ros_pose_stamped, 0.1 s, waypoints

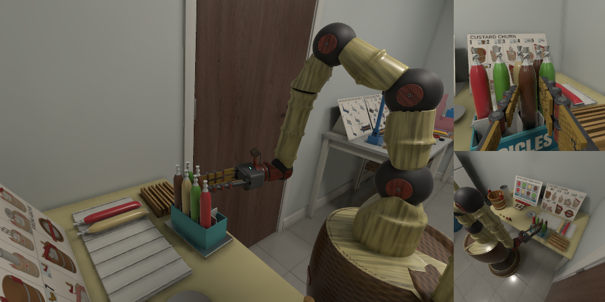R 554 0 154, 80 60 -5, 60 -80 2, 34. Base. Camera 392 662 540, 15 -92 -37, -98 -19 7
pose: {position: {x: 0.5535, y: -0.0003, z: 0.1540}, orientation: {x: -0.684, y: -0.234, z: -0.657, w: 0.212}}
gripper: {position: 0.0344}
base: {forward: 0.0000, left: 0.0000, turn_left: 0.000}

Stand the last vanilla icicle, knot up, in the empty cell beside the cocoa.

pose: {position: {x: 0.5457, y: -0.0076, z: 0.2197}, orientation: {x: -0.716, y: -0.272, z: -0.610, w: 0.205}}
gripper: {position: 0.0374}
base: {forward: 0.0001, left: 0.0002, turn_left: 0.000}
